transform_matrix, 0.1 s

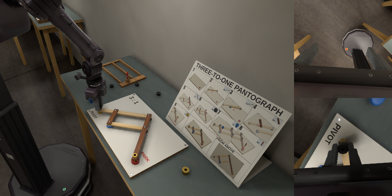R 64 -459 51, 0 0 -100, 100 7 0, 22. L 429 292 355, 0 0 -100, 0 -100 0, 110. Base. Camera -608 -982 704, 74 31 -60, 38 -93 -1
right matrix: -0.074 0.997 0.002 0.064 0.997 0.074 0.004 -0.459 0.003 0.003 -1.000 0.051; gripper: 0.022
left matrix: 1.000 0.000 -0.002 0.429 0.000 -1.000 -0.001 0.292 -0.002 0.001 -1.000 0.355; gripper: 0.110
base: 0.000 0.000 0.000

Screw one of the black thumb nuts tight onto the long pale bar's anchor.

right matrix: 0.387 0.922 0.003 0.063 0.922 -0.387 0.002 -0.460 0.003 0.001 -1.000 0.051; gripper: 0.000
left matrix: 1.000 0.000 -0.002 0.429 0.000 -1.000 0.000 0.292 -0.002 0.000 -1.000 0.355
base: 0.000 0.000 -0.001
